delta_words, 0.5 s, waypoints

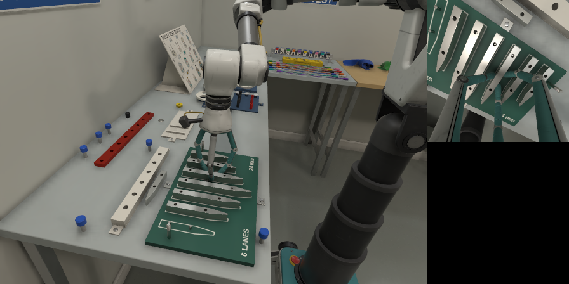R 26 444 531, 0 100 -4, 16 4 99, 23, tips 0 -12 201, 17 11 199, -18 11 199. Base. Camera 473, 4 54 84, 100 -7 0

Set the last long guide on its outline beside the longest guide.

R right 0 tipaway 0 open 25t500490498i514508500m487507500
